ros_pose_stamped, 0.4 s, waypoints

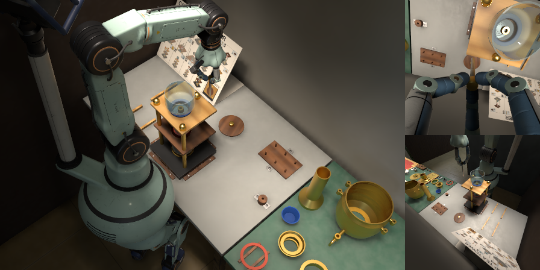R 283 -149 1190, 0 -1 -100, 63 78 -1, 10, tips 0 -13 145, 11 6 145, -11 6 145. Base. Camera -583 -529 2256, 51 24 -83, 43 -90 1
pose: {position: {x: 0.2831, y: -0.1495, z: 1.1898}, orientation: {x: 0.333, y: 0.943, z: -0.006, w: 0.003}}
gripper: {position: 0.0098}
thumb: {thumb_x: 0.0000, thumb_y: -0.0132, thumb_z: 0.1447}
index: {index_x: 0.0114, index_y: 0.0061, index_z: 0.1447}
middle: {middle_x: -0.0111, middle_y: 0.0059, middle_z: 0.1446}
base: {forward: 0.0000, left: 0.0000, turn_left: 0.000}

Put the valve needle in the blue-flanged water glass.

pose: {position: {x: 0.2657, y: -0.0668, z: 1.2426}, orientation: {x: 0.217, y: 0.976, z: 0.002, w: 0.001}}
gripper: {position: 0.0000}
thumb: {thumb_x: 0.0000, thumb_y: 0.0003, thumb_z: 0.1368}
index: {index_x: -0.0083, index_y: -0.0022, index_z: 0.1327}
middle: {middle_x: 0.0052, middle_y: -0.0047, middle_z: 0.1335}
